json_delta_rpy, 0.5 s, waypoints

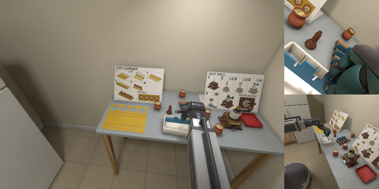R 674 -39 906, 1 0 -100, 100 -5 1, 0, tips 15 41 122, 23 55 121, 6 54 123, -8 29 64, -17 30 57. Camera 40 179 1577, 79 7 -61, 9 -100 0

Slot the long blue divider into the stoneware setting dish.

{"arm": {"position": {"x": 0.2, "y": 0.0, "z": -10.0}, "rotation": {"roll": 0.8, "pitch": 0.0, "yaw": 0.0}, "thumb": {"thumb_x": 0.4, "thumb_y": 13.0, "thumb_z": -5.1}, "index": {"index_x": -0.9, "index_y": -5.1, "index_z": -1.0}, "middle": {"middle_x": -0.4, "middle_y": -7.0, "middle_z": -3.1}, "ring": {"ring_x": -0.4, "ring_y": -0.1, "ring_z": -1.2}, "little": {"little_x": 0.5, "little_y": 0.0, "little_z": 0.8}}}
